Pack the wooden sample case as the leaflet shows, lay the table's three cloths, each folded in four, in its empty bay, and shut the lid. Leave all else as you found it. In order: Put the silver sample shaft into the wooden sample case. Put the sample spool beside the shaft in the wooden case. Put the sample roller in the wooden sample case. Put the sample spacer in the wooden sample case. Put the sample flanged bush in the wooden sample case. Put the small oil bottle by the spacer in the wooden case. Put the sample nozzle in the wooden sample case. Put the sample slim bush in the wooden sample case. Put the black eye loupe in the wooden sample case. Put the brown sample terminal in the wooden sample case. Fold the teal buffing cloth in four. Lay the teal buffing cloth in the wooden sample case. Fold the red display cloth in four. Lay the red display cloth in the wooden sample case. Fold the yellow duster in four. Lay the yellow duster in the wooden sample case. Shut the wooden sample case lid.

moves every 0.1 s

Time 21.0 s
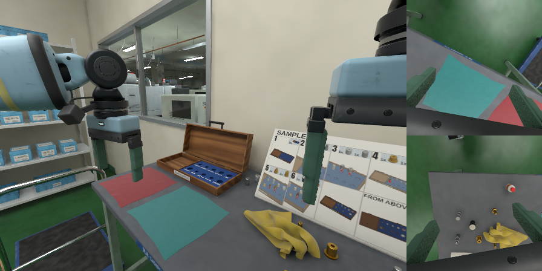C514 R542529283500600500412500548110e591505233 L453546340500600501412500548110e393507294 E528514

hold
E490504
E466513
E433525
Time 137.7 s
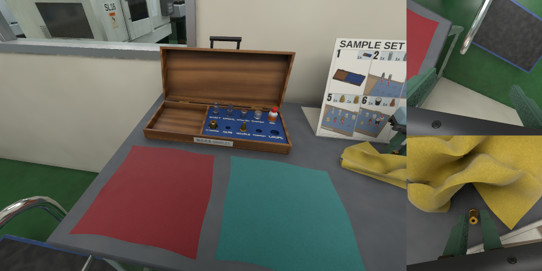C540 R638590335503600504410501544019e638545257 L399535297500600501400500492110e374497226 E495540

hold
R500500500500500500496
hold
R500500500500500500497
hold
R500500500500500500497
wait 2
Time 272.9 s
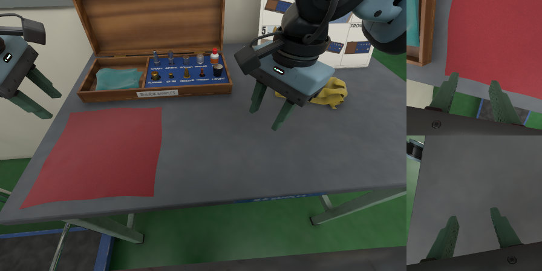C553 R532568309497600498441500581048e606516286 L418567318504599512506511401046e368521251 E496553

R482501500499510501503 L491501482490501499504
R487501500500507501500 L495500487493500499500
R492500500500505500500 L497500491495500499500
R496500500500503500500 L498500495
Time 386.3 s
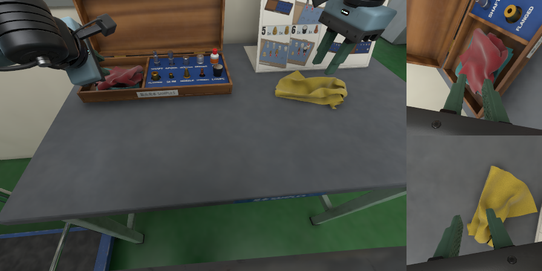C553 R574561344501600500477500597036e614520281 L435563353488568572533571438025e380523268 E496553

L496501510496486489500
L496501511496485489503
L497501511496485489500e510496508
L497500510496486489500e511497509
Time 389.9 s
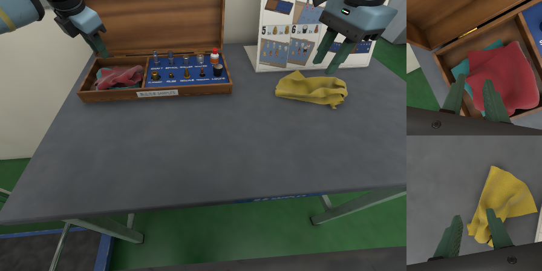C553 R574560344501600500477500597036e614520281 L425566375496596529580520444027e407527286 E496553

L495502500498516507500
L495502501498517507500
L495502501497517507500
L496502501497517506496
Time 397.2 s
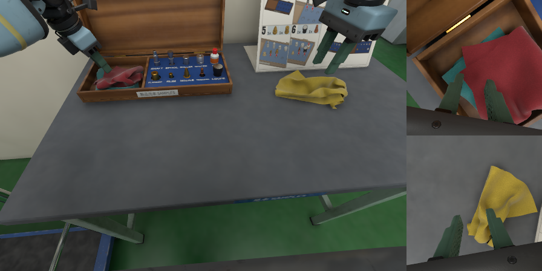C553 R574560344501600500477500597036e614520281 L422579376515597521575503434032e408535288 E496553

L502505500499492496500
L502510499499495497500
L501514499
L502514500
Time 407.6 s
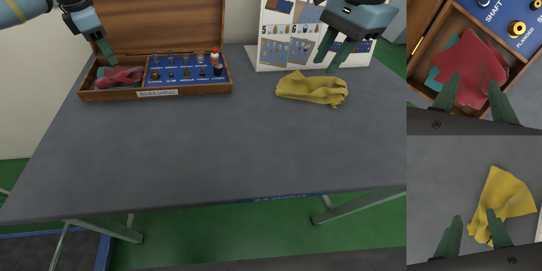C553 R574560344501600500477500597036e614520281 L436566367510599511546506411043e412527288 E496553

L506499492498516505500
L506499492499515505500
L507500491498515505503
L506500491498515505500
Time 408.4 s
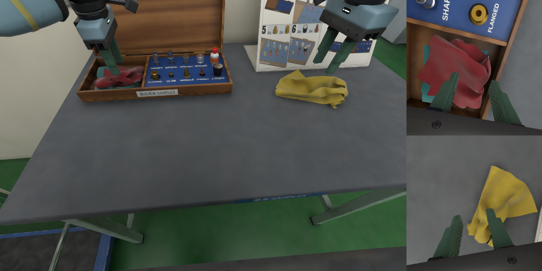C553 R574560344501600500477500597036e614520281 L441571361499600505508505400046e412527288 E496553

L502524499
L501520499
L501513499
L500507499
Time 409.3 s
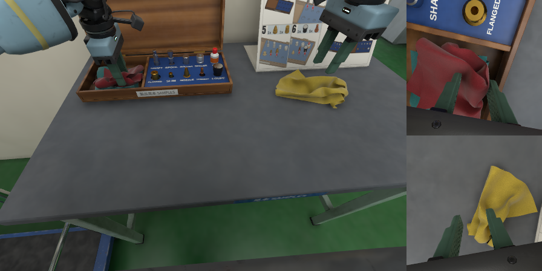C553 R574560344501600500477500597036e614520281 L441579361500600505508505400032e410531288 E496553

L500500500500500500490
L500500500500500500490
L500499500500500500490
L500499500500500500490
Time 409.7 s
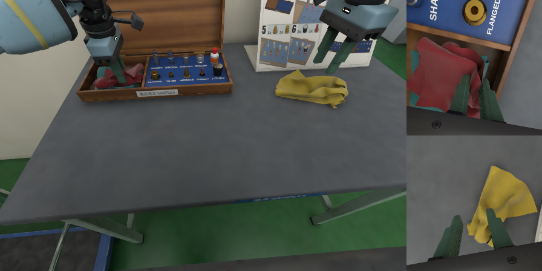C553 R574560344501600500477500597036e614520281 L441578361500600505508505400015e410531288 E496553

L500500500500500500492
L500500500500500500492
L500500500500500500495
hold
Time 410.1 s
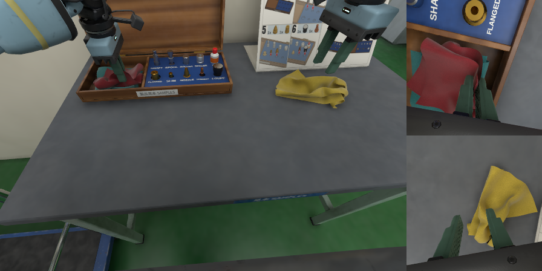C553 R574560344501600500477500597036e614520281 L441578361500600505508505400003e410531288 E496553

hold
hold
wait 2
L499495502501500500500
L498490503503500500500
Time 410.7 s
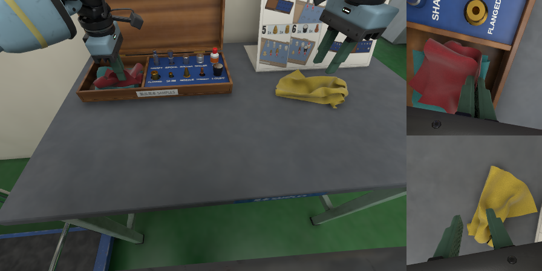C553 R574560344501600500477500597036e614520281 L441577361500600506508506400003e410531288 E496553

L498482505505500501500
L497476506506500501500
L496467508507500501500
L494462509509500501500
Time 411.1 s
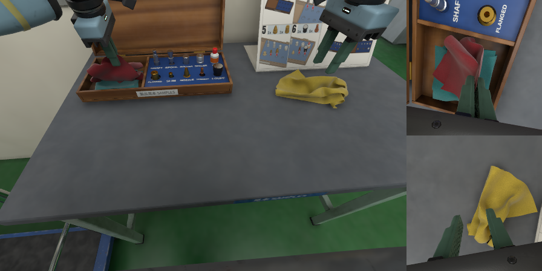C553 R574560344501600500477500597036e614520281 L439565364499599516507516402003e409526287 E496553

L494458508510500501500
L496456506510500501500
L498455502510500501500
L500456499511500501500
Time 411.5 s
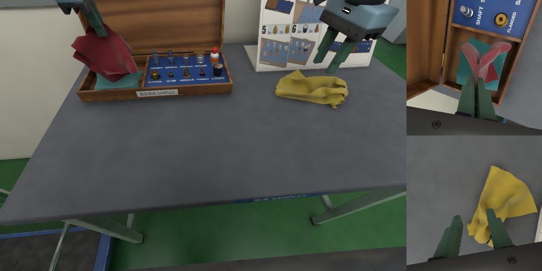C553 R574560344500600500477500597036e614520281 L438546366497595531507531405003e407518284 E496553

L501457495511500501500
L503459492510500500500
L508465488509500500500e490482488
L512472483507500501500
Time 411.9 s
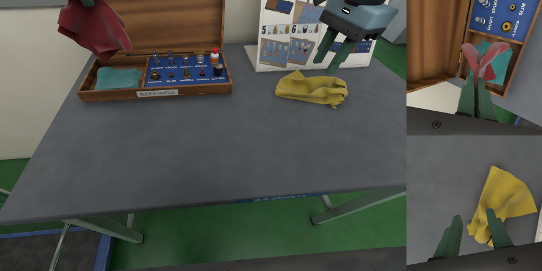C553 R574560344500600500477500597036e614520281 L440532363497590543507543410003e402511279 E496553

L517482477502500501500
L521492472496500500500
L525500469494500499500
L528504466493500499500
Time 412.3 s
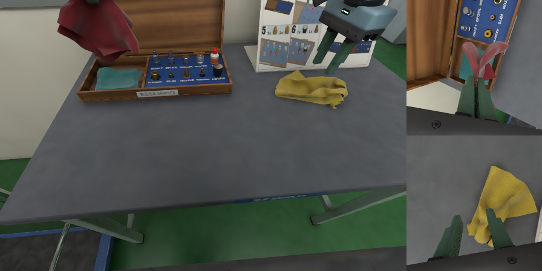C553 R574560344500600500477501597036e614520281 L450528349497591540507541409003e401507277 E496553

L529506464493500499500
L529506465494500499500
L528506466494500500500
L527505467494500500500
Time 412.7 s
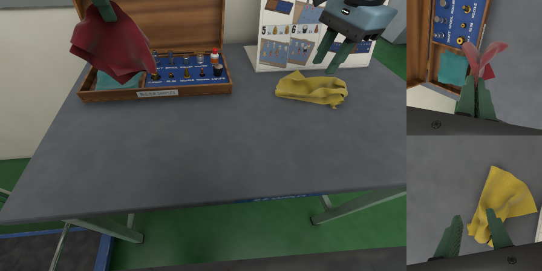C553 R574560344501600500477500597036e614520281 L462530334497595532507532406003e403506277 E496553

L524504472495500499500
L518503477495500499500
L513503483
L509502489498501500500e504496500
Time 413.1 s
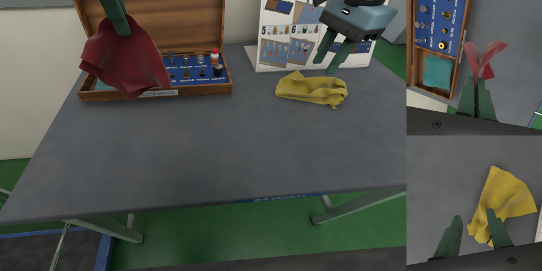C553 R574560344501600500477500597036e614520281 L469532325498596527507527404003e406505278 E496553

L505501495e502496499
L502500498499500500500
hold
hold
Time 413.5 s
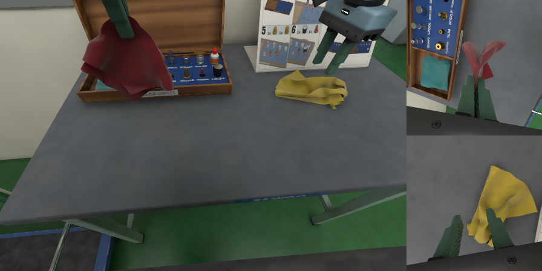C553 R574561344501600500477500597036e614520281 L470532324498597526507526404003e406504278 E496553

hold
hold
hold
R497499499502499501500 L500500501500499500500
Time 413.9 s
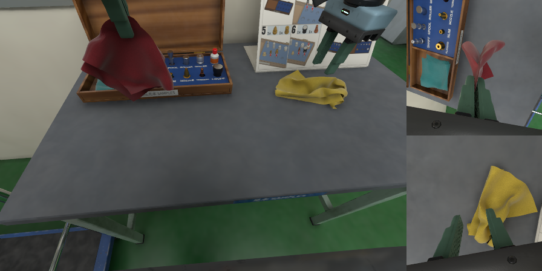C553 R574561344500600500477500597036e614520281 L470532324498597526507526404003e406504278 E496553

R493499497504499501500 L501499501500498500500
R488498495505498502500 L502499501500497500500
R483497493507497503500 L503498502500495500500
R477496491509497504500 L503498503500494500500
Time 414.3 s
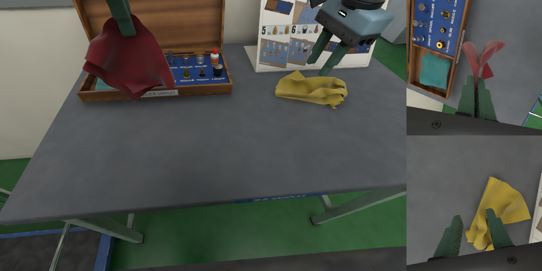C553 R568560342497600509474490596036e617520279 L471531325496597525513526404003e408503278 E496553

R473495489511497504500e508497492 L504497503501493500500
R471494488512496505500e508495491 L505497503501492500500
R470494487513495505497e508498492 L505497503500492500500
R469494487513495506500 L505497503500492500500
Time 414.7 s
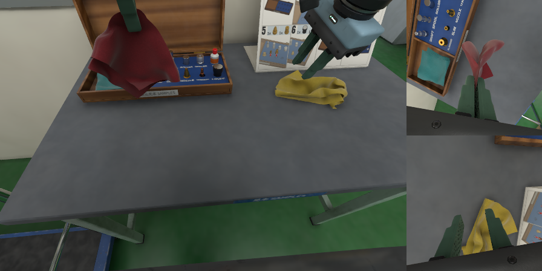C553 R555557337489596527469471591033e620519276 L473530327494597525524526406003e411502279 E496553

R469494487513496506500 L505497504500492500500
R469494487512496505500 L505497504500492500500
R469494487512495505500 L505497503500491500500
R469494487513495505500 L504497503500491500500
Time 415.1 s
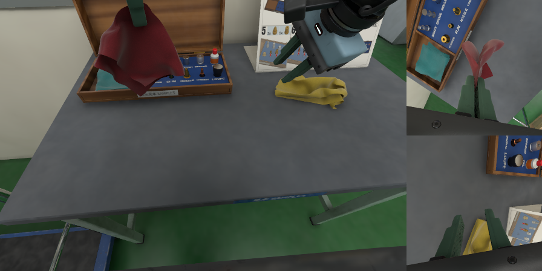C553 R542555331480588543466453581033e621520275 L475529328490597524536526410003e416500280 E496553

R469493487513496506500e498498501 L505497503500492500500
R469493487512496506500e496495502 L505497504501492500500
R470494488512495505500 L505497504501492500500
R470494489513495505500 L505497504500492500500
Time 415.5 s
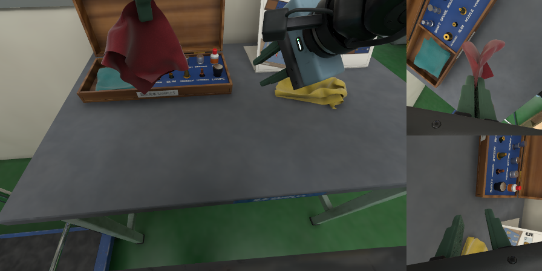C553 R529552326471577557466436569033e619518277 L477528330488596523546526415003e420499280 E496553

R471494490513495506500 L505497503500492500500
R473495492511494507500 L505497503500491500500
R474495493510493507500 L505497503500491500500
R474496495510492507500e495505506 L505497503500492500500
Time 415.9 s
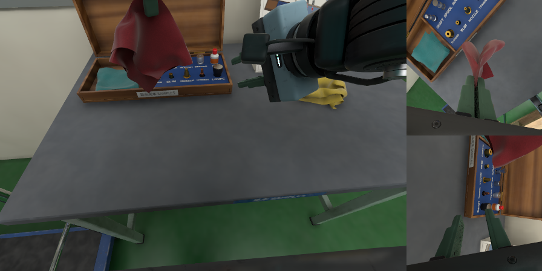C553 R517550322459563566467422554033e616520280 L479526331485597521557526422003e425498281 E496553

R475497496509492508500e494507506 L505497503500492500500
R476497497509492508500e496509506 L505497503500492500500
R477496497509492508500 L505497504500492500500
R477497497510492508500 L505497504501492500500
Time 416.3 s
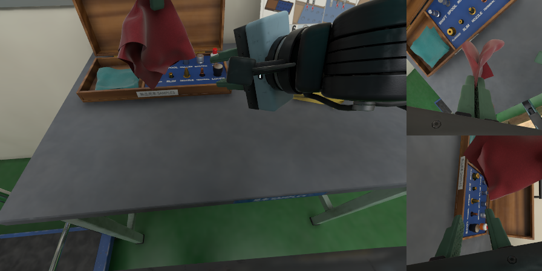C553 R507548321444548568471412539033e614523282 L481525332483597519565526429003e430497281 E496553

R477497497510492508500 L505497503501492500500
R477497496509492507500 L505497503500492500500
R478496496508493507500 L504497503500492500500
R482497497508494506500 L504498502500493500500
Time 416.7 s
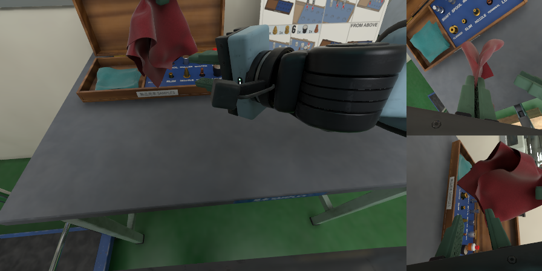C553 R497547320433533566477406524033e611530286 L483523333481597517573526437003e435496281 E496553

R485498498506495505500e495509505 L503498502500495500500
R489498499504496504500 L503499502500496500500
R493499499503498503500 L501499501
hold
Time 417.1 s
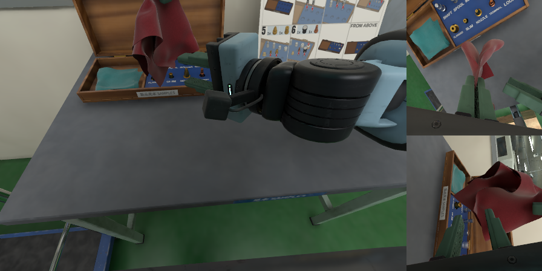C553 R493547319428526565481403517033e609534288 L484523334480597516576526441003e438496281 E496553

R499500499501499500500
R500500500 L500500500500499500500
R500500501500500500500
hold
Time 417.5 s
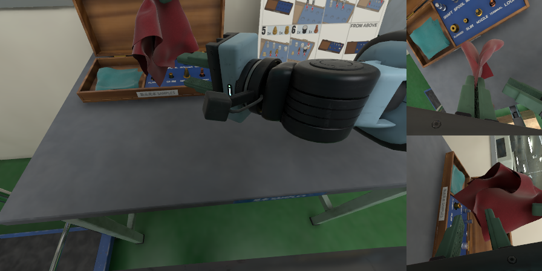C553 R493546319428525564481403517033e609534288 L484523334480597516577526441003e438496281 E496553

hold
hold
R497502502
R494504506500500500497
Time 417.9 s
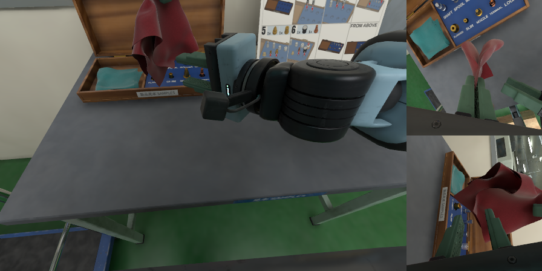C553 R492547320428525564481403517033e608534289 L484523334480597516577526441003e438497281 E496553

R490506511
R486507515
R484508516
R485508515499500500500
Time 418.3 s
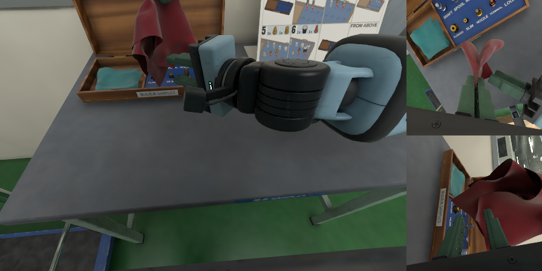C553 R487550325428525564481403517030e603537292 L484523334480597516577526441003e438496281 E496553

R489506512
R492504508
R496502504
hold
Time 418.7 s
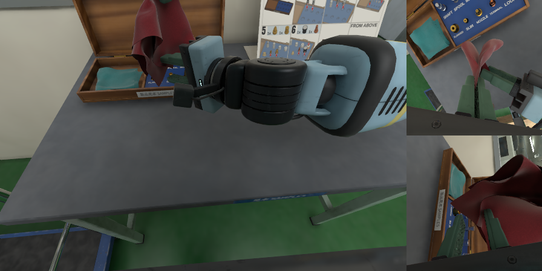C553 R483552329428526564481403518030e599538294 L484523334480597516577526441003e438496281 E496553

hold
hold
hold
R500500500500500500470
hold
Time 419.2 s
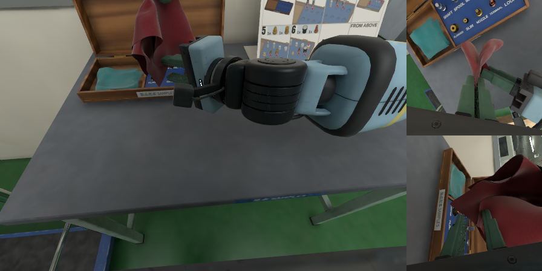C553 R483551329428526564481403517017e600538294 L484523334480597516577526441003e438497281 E496553

hold
hold
hold
hold
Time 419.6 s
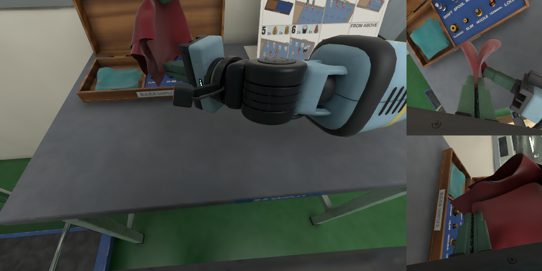C553 R483551329428526564481403517002e600538294 L484523334480597516577526441003e438497281 E496553

hold
hold
hold
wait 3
L500499500500500500519
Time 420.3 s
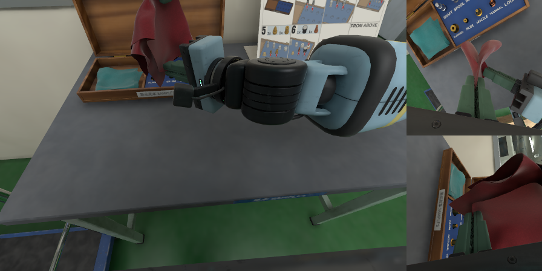C553 R483551329428526564481403517002e599538294 L484523334480597516577526441003e438497281 E496553

hold
hold
hold
hold
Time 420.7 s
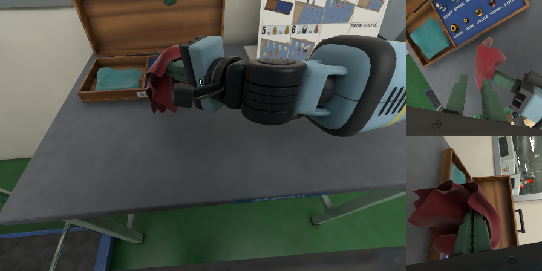C553 R483552329428526564481403517002e599538294 L484523334480597516577526441022e439496281 E496553

hold
hold
R502499500499501499500 L499501500500501499500
R504497500498502498500e501488499 L496501500501503498500
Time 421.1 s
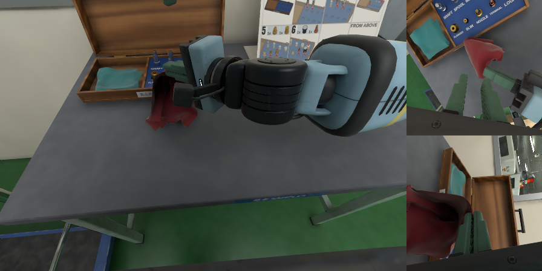C553 R484551329428527564480404518002e599538294 L484523334480597516577526441022e438496281 E496553

R506496500497503497500 L493501500501504495500
R507494499495504496500 L490501499501505493503
R510493498493506494500 L487502498502507492500
R513491498492507493500 L485502498503508491500
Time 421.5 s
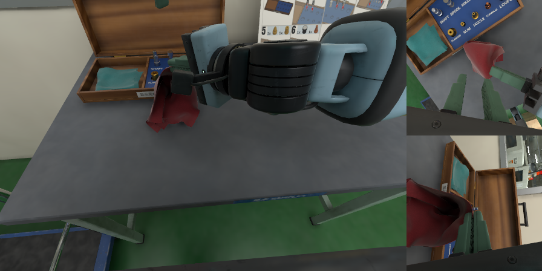C553 R486550329433533566477406524002e600530293 L481524334488598519574521436025e427498281 E496553

R514491497492507493500 L484502498503509489500
R515490497491508493500 L483502499502509489503
R515490498491508492500 L483502499502509489500
R514490498491508492500 L484502498503509489500
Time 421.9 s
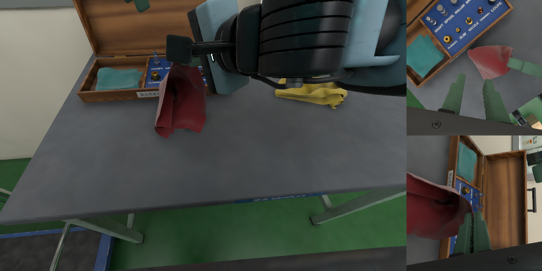C553 R493545328445548568471412538002e599520291 L474525333506597523568513428028e411503279 E496553

R514489498491508492500e497476494 L484502498503509488500
R513488498491508493500e495477494 L483501498502510488503
R512487499490508494500e493478494 L483502498502510489500
R511486499489507494500 L485502497503509489500
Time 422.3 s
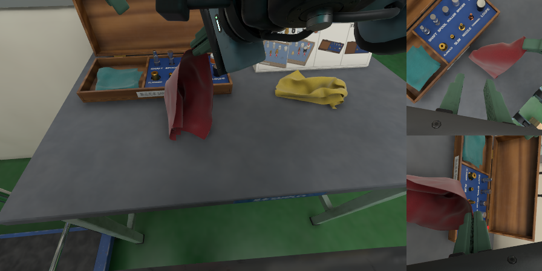C553 R499540327460564566468423555002e597510288 L466525332528593525557505418031e397510276 E496553

R510485499489507495500 L487505497503509489500
R509484500489507496500e492492500 L488506497503509489500
R508483501489508497500e489498504 L491508497503509489500
R508483501489508496500 L494510497503509488500
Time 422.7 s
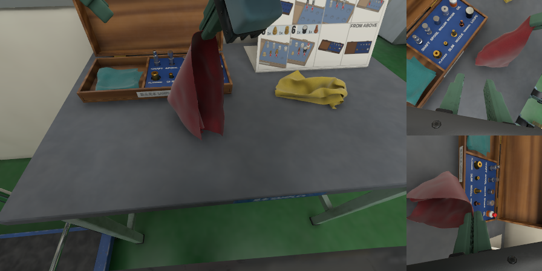C553 R503533327471576558470435570002e594507288 L461528331546585524546500411031e387519272 E496553

R508483501489507496500 L497513497503509488500
R508482501489507496500 L498515496503508488500e483522490
R508482501489508497500 L500516496503508488500e483520489
R507482500489508497500 L500516496503508488500e486522490
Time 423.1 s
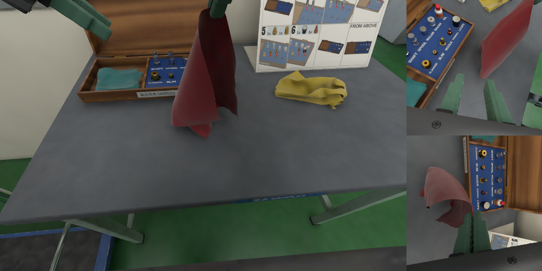C553 R507525327481586547476449583002e589502288 L460534329563575521534498406031e379528268 E496553

R507482500489507496500 L500516496503508488500
R508482500489507496500 L500516496503508488500
R507482500489507496500 L500516496503508488500
R508482500489508496500 L500516495503508488500
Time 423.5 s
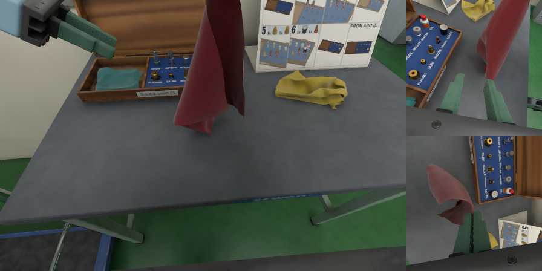C553 R510517327490594534482465592002e582497287 L460541328577561516522497403031e374539264 E496553

R507482500489508496500 L500516495504508488500
R507483500489507497500e482487494 L499515496503508489500
R506485500491506497500e484488494 L500513496502507491500
R505488500493505497500e485492496 L500510497502506493500
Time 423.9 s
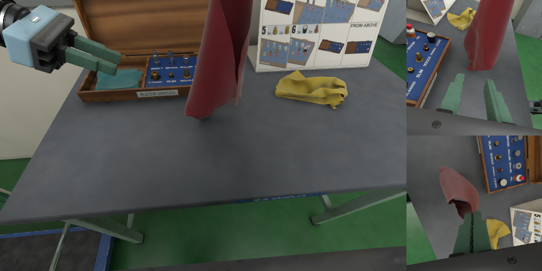C553 R513509327497598519491480598002e574492285 L460547326587548508510499401031e372548261 E496553

R503492500495503498500 L500507498502504494500
R502494500497502499500 L500505499501502496500
L500502499
L500501499500501500500
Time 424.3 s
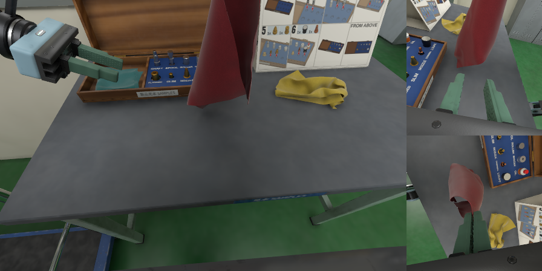C553 R514507327499599514494486599002e571490284 L460549325590542506506500400031e372551260 E496553

hold
L500500500500500500500
L500500500
hold
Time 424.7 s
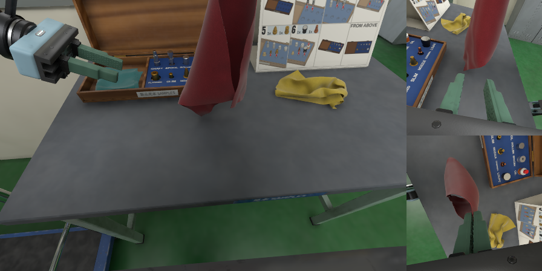C553 R514507327499599515494485599002e571490284 L460549325590542505506500400031e372551260 E496553

hold
hold
hold
hold
